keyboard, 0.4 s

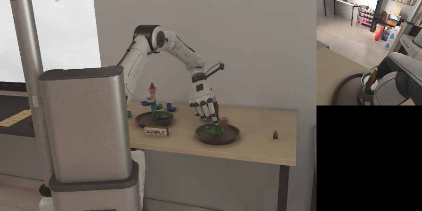R 224 591 1464, 33 94 -10, -25 -2 -97, 10, tips 22 43 176, 22 84 178, 9 64 89, -14 61 79, -31 60 72. Camera 668, -2 32 95, 100 6 0

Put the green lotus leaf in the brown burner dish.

> f13 x10
